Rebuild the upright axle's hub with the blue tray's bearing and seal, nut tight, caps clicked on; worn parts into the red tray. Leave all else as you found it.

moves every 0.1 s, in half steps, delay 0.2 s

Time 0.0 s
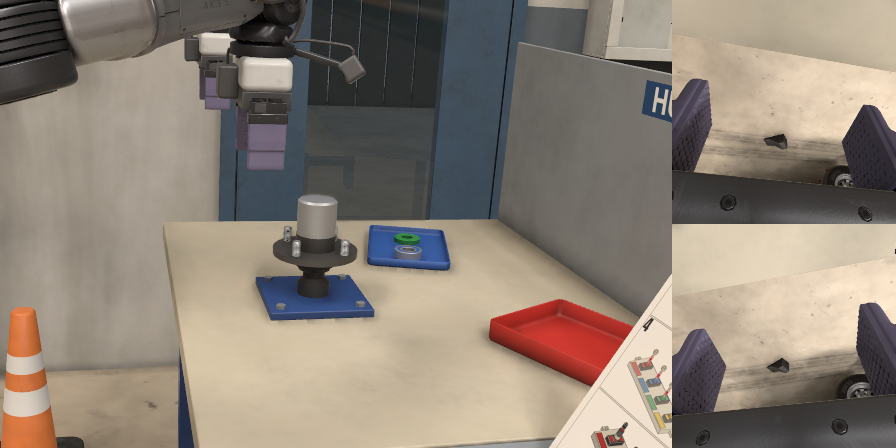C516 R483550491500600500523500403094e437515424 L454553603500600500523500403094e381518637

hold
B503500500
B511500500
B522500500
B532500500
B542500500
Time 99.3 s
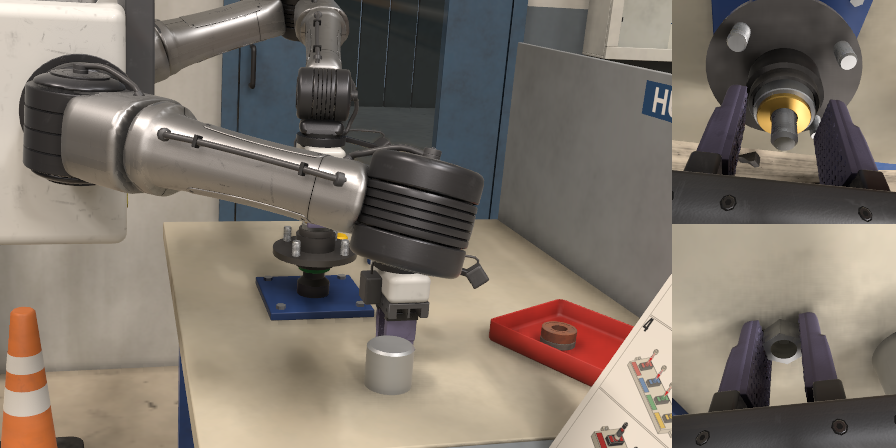C516 R527615513500600500523500403023e522548434 L499586555500600500523500403050e488512631

R502462499500438500500 L502446506
R500448500500416500500 L502442518
R500440500500404500500 L506456544
R500438500498398501500e499454498 L510484575
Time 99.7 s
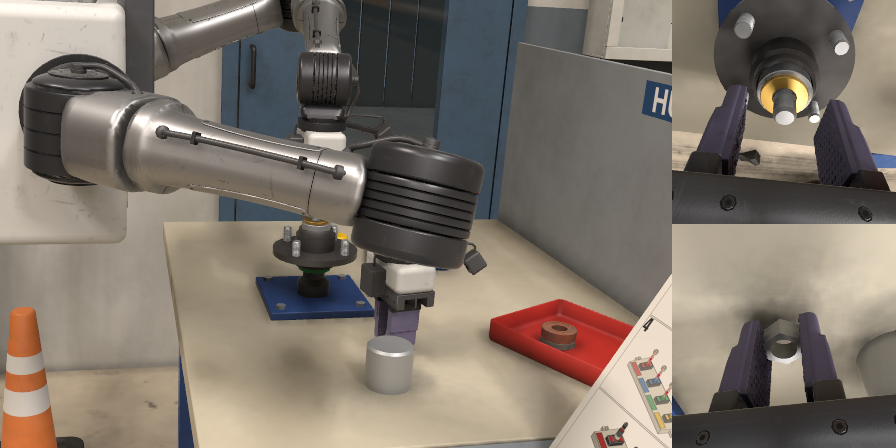C516 R527611512500600500547500412023e522545433 L499579555500600500523500403050e486508632

R498440504498396501500 L512506599
R494442509500396500500 L514518605
R488450518500396500500 L512528603
R480458528500396500500e509474528 L513534600e443530561
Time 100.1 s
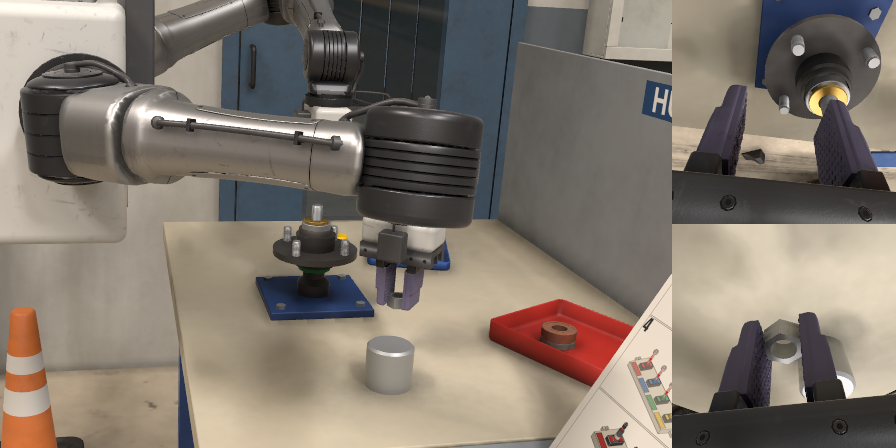C516 R527597513500600500595500467023e522536432 L501574570500600499523499403050e476508645

R476466539500396500500e513476537 L513538600
R473470545500398500500e516482548 L513538600
R470472548500398500500e516486552 L511540601
R468472546500398500500e514486546 L512540599
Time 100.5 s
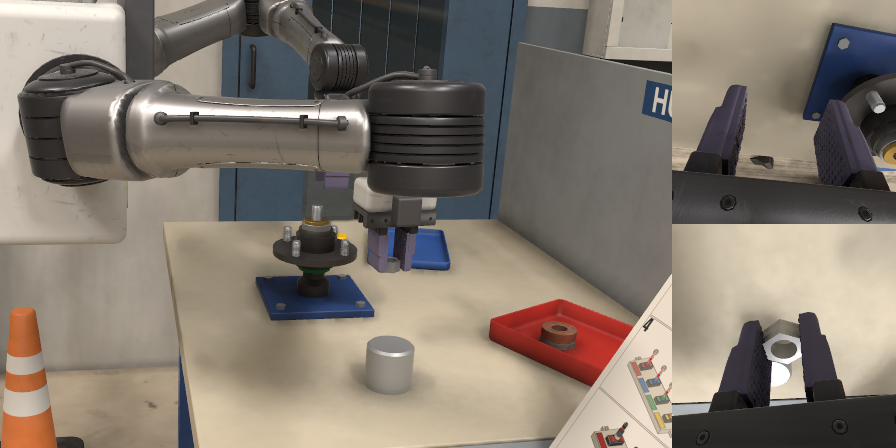C516 R523588518500600500590500543023e524531437 L504581592500600499522499403050e463515660

R468472546500396500500e513488551 L512542596
R470472548500396500500e513490554 L512544591
R470472548500398500500e511486551 L510554578
R470472548500398500500 L508568555
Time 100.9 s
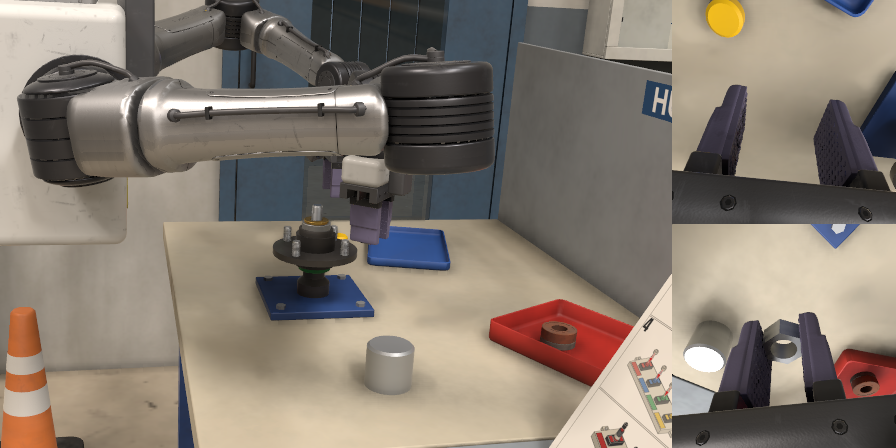C516 R516581530500600500525500597023e528527451 L507591616500600499522499403050e449524671

R468474546500396500500 L504572531
R467480547500396500500 L501560512
R466486550501398502500e506502559 L499540503
R467490551501398502500e503498561 L500518500
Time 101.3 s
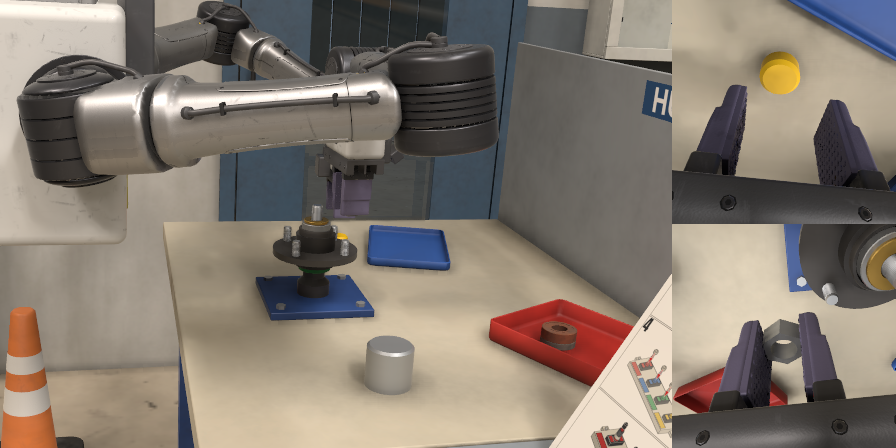C516 R509575540500600500450501587023e530526463 L509605626500600500522500403050e447532673

R466494550500398500500
R467500547500398500500
R476508536500412500500
R488518518500434500500
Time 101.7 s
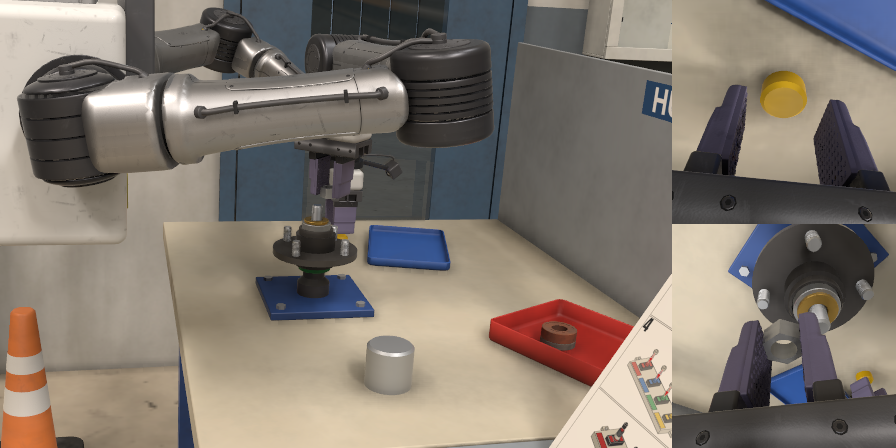C516 R501573551500600499404500527023e530527476 L508609626500600500523500403050e448533673

R498518504502458499500 L502500499
R500510500
R500502500500496500500
hold
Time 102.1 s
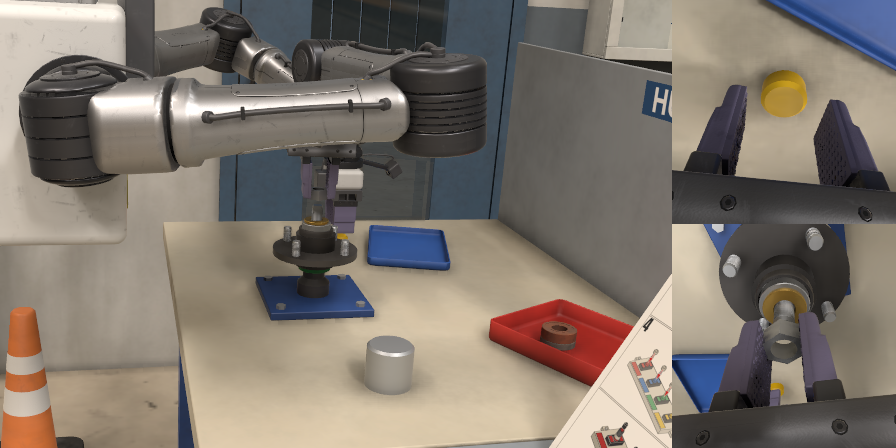C516 R499576555501600500401501484023e530531479 L509608626500600500523500403050e448533673

hold
R500508500500492500500 L500516500
R500516500500484500500 L498532501
R500520500500486500500 L498534501e509506496
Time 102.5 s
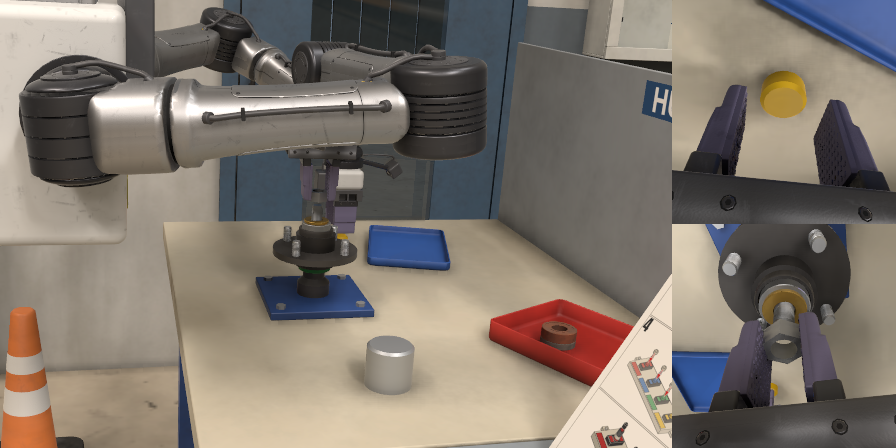C516 R499577555500600500401500483023e531531479 L509609626500600500523500403050e448533673

R500520500e502506496 L497528499e509504496
R500518500 L502514499e506504498
R500516500 Le502502499
R500512500
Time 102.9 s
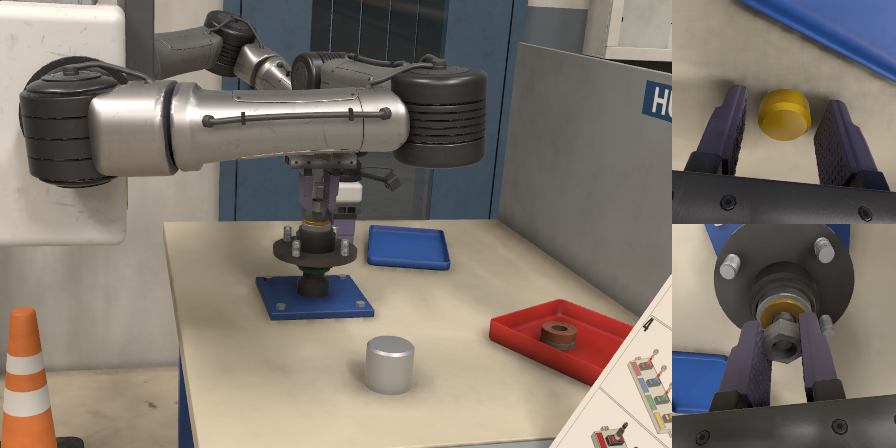C516 R499581555500600500403500475023e531533479 L508615626500600500523500403050e450535672

hold
hold
hold
R499502498500546500500
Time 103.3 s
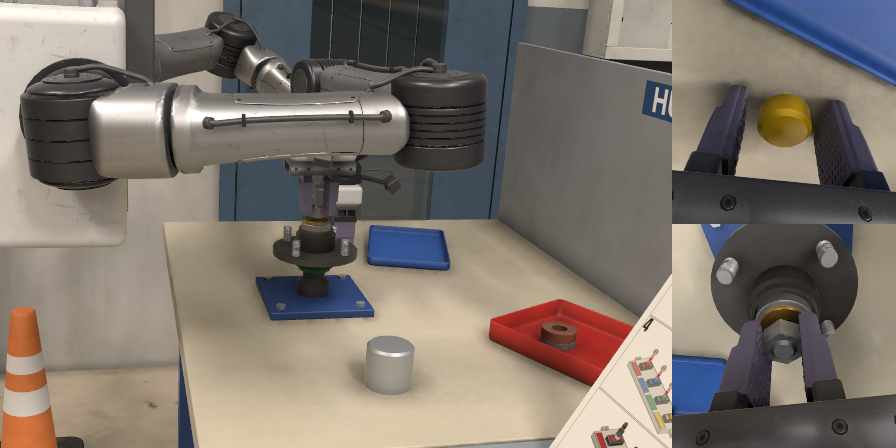C516 R499582555500600500403500475023e531534480 L508615626500600500523500403050e450535672

R501502497500592500500
R499502498500608500500e500492500
R499502498500608500500
R499502498501610502500
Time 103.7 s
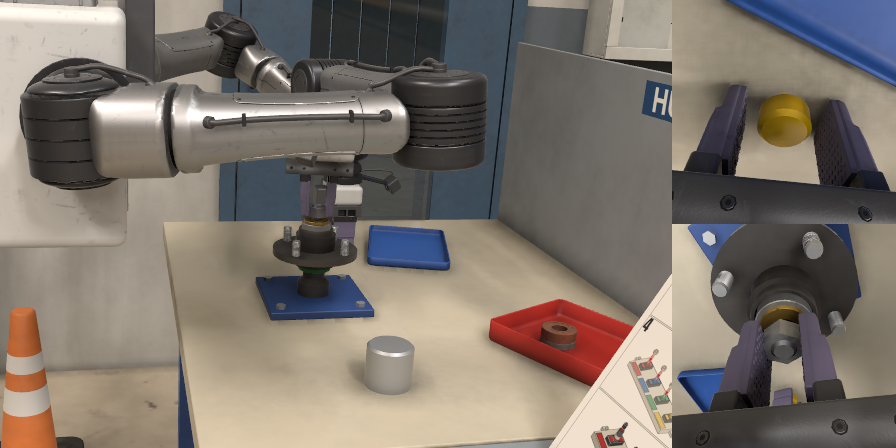C516 R499582555500600500402500518023e531533480 L509615627500600500523500403050e450534672

R499502498500610500500e498490501
R499502498500610500500
R499502498501610502500
R499502498500608500500e498490501
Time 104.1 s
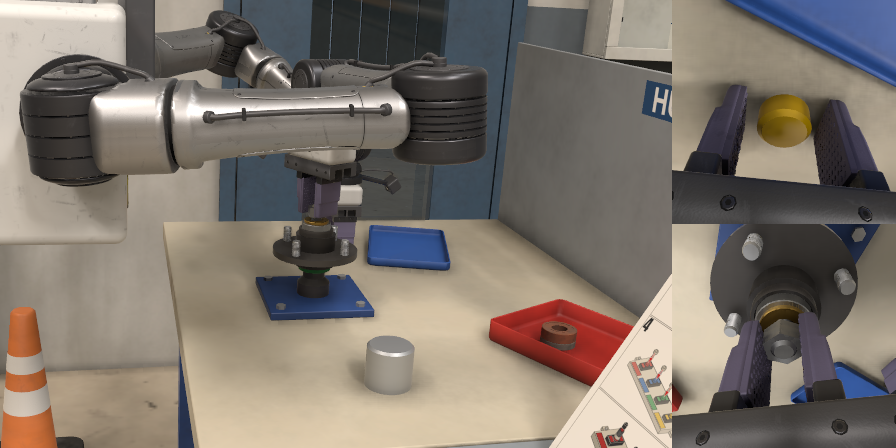C516 R499582555500600500446500584023e531531480 L509616626500600500523500403050e450534672

R499502498500610500500
R499502498500610500500
R499502498500608500500
R500502500500608500500e498486501
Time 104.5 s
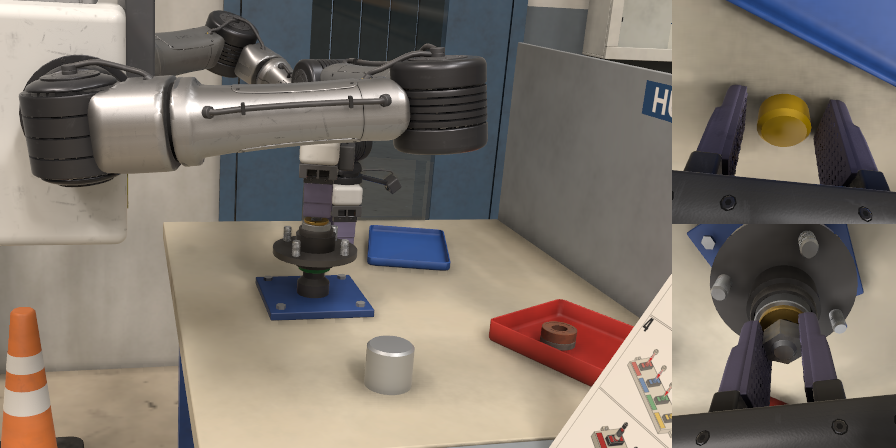C516 R499582555500600500524500597023e530530480 L509615626500600500523500403050e450534672

R500502500500610500500
R500502500500608500500
R500502500500608500500
R500502500500610500500e498490501
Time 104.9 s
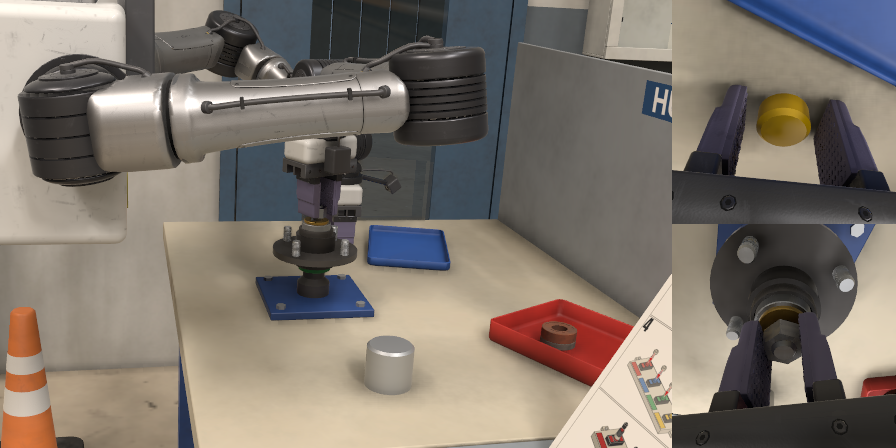C516 R499583555500600500587500549023e530527480 L508615626500600500523500403050e450534672

R500502500500610500500
R500502500500608500500
R500502500500608500500e499488498
R500502500500608500500
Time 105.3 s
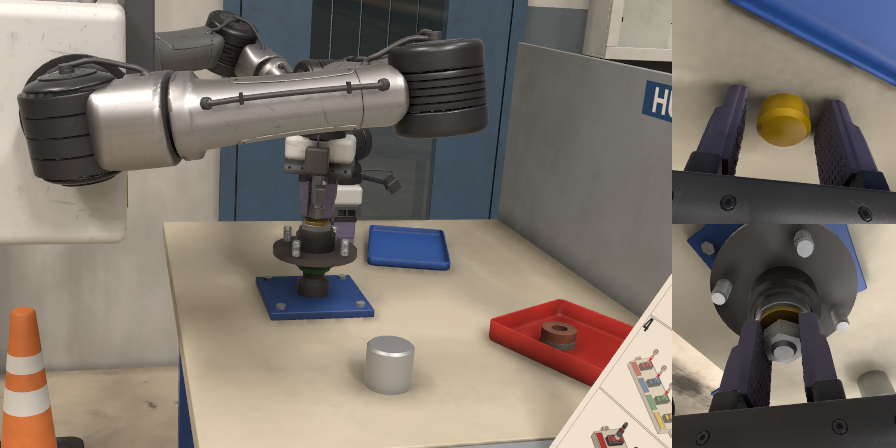C516 R499583555500600500595500470023e530525480 L508615626500600500523500403050e450534672

R500500500500610500500
R500500500500610500500e497484499
R500500500500608500500
R500500500500608500500
